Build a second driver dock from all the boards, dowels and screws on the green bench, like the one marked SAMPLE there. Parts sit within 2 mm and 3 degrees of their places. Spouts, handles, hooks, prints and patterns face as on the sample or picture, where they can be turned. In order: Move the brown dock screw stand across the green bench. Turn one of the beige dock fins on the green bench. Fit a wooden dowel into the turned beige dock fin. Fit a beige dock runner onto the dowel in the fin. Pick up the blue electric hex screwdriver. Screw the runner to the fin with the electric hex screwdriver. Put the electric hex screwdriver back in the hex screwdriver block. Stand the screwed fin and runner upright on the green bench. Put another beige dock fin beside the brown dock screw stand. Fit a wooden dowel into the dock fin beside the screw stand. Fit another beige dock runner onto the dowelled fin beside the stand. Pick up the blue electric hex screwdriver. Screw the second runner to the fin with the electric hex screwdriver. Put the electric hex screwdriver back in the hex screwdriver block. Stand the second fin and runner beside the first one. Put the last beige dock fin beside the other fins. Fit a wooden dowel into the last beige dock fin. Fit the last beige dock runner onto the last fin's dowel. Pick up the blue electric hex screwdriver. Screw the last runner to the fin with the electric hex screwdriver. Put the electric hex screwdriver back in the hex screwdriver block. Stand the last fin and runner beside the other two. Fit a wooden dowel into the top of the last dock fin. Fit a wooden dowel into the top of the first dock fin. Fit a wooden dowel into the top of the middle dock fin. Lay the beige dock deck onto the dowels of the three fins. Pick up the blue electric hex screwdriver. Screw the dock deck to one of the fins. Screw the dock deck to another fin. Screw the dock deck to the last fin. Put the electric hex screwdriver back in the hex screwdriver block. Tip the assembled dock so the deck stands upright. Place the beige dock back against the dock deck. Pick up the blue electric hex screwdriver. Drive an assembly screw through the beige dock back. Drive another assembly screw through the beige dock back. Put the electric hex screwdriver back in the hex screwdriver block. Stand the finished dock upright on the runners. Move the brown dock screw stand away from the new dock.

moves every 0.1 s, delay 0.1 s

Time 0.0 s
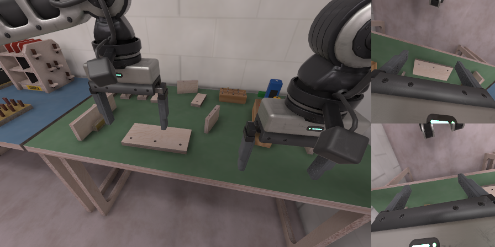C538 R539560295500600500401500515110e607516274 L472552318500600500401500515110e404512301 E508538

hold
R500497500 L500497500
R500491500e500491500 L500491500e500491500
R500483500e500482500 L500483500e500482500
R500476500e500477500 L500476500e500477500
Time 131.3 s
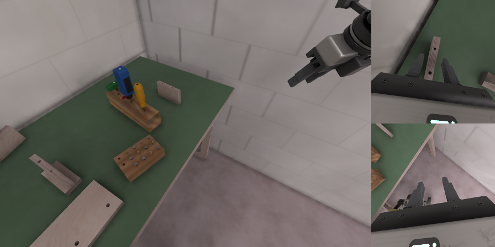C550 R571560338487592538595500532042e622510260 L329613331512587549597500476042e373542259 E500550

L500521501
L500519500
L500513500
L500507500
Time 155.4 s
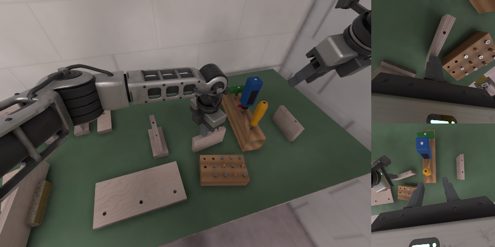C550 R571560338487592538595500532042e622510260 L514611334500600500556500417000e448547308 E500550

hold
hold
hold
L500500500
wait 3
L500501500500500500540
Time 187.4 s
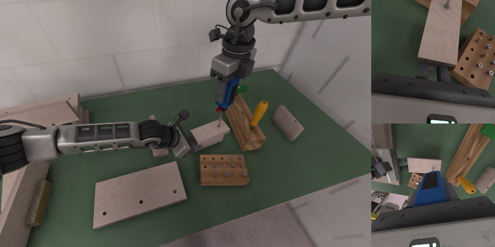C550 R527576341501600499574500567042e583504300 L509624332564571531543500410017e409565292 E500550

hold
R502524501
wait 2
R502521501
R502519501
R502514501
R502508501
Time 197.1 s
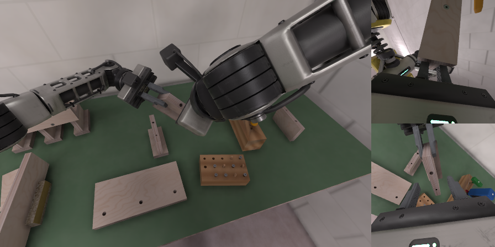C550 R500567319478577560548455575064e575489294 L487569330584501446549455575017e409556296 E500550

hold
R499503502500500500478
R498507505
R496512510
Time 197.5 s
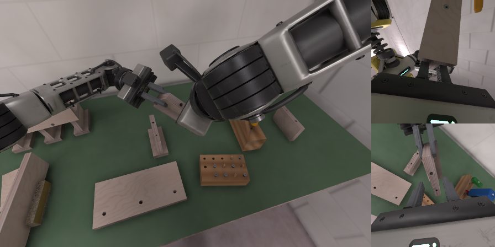C550 R500568321478577561549455575042e574490295 L487569330584501446549455575017e409556296 E500550

R495516514500500499500
R495518515
R496516513
R497511509
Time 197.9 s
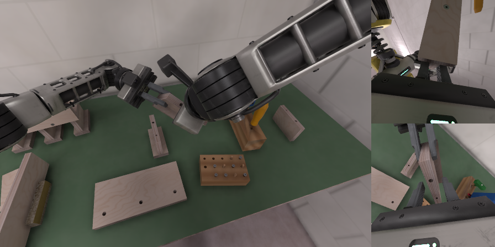C550 R498575326479577560548454575042e571495299 L487569330584501446549455575017e409555296 E500550

R498506504
R499502501
hold
hold
R500500500500500500460
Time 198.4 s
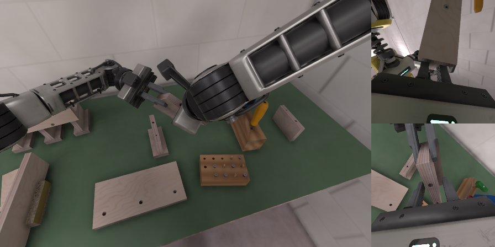C550 R498576328479577561548454575042e570496300 L487569330584501446549455575017e409556296 E500550

R500500500500500500460
R500500500500500500467
hold
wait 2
L500500500500500500525
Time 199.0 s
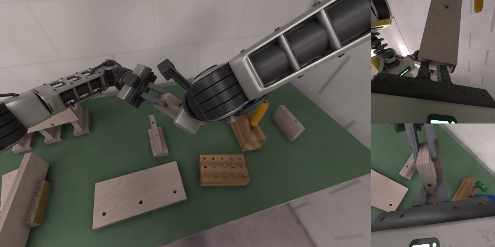C550 R498576328479577561548454575017e570496300 L487569330584501446549455575017e409556296 E500550

hold
hold
hold
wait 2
L498500501
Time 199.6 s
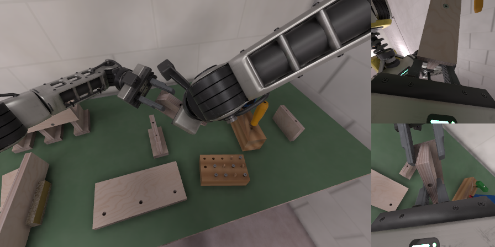C550 R498577328479577560548454575017e570496300 L487569330584501446549455575042e409556296 E500550

L495500503
R500498500 L488500508
R500497499 L481500513
R501498499499501500500 L476499516
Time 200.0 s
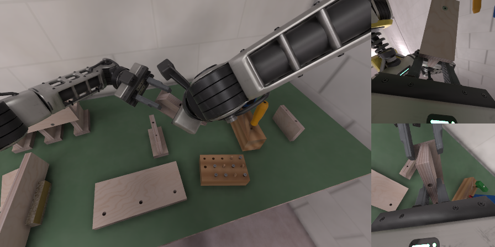C550 R498576327479577560548454575017e570496300 L482569333584501446549455575042e409555297 E500550

R501500499497503500500e498496499 L474499516
R501505502494505500500 L478499514
R501511505491508499500 L485500509
R501516508489511498500 L492500505
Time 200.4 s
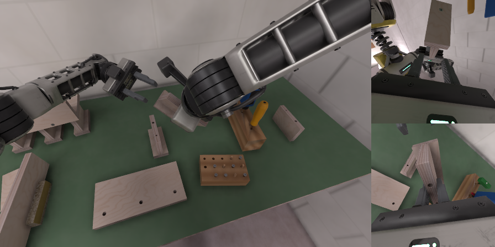C550 R498579328484582555553461575017e569496300 L473569339584501446549455575042e413553299 E500550

R500518510487513498500
R499520511486513498500
R499520512486513499500
R500520511486513499500
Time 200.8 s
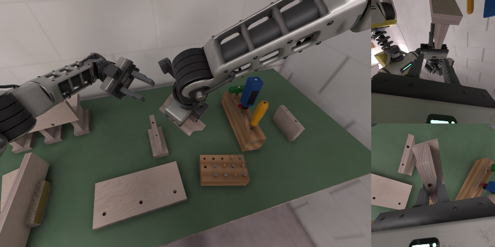C550 R498587333496592538566474570017e564503304 L473569339584501446549455575042e413553300 E500550

R500520511486513498500
R499519511486513498500
R498519510486513498500
R499519510486513498500
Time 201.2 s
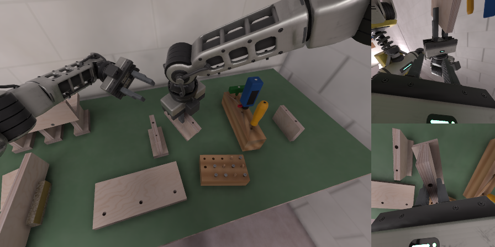C550 R498596337504598517579486560017e558512307 L473569339584501446549455575042e413553300 E500550

R499519511486513498500
R498519511487513498500
R498519511487513498500
R498518511487513498500
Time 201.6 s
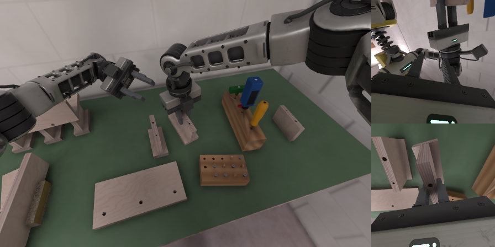C550 R497605342508600495589495546017e550524309 L473569339584501446549455575042e413553300 E500550

R498518511487513499500
R498519509489511499500
R499520507492508499500
R499518505496505499500
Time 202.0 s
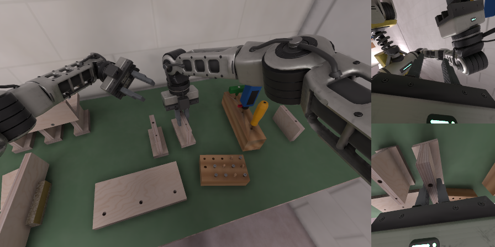C550 R496613345508597477595500532017e538537307 L473569339584501446549455575042e413553300 E500550

R500514503
R501510501
R501505501500500500500
R500502501
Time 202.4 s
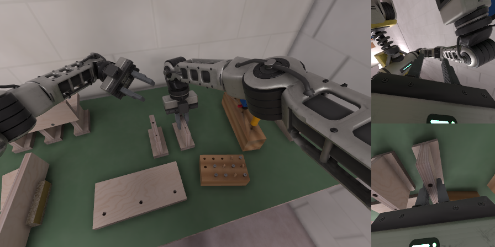C550 R496618346508597475595500530017e534542305 L473569339584501446549455575042e413553300 E500550

hold
hold
hold
R500500500500500500525 L498502499501500501500
L494503499504501502500
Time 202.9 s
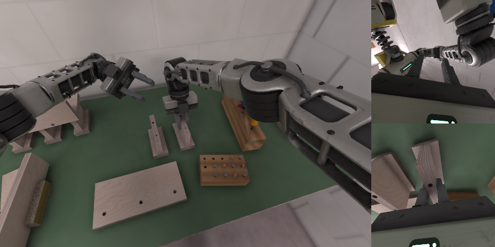C550 R496618346508597475595500530017e533542305 L473569339584501446549455575042e413553299 E500550

L488505498508502504500
R500499500 L483506497512503506500
R500493500 L479509496515504508500
R501486500 L477510496517505509500
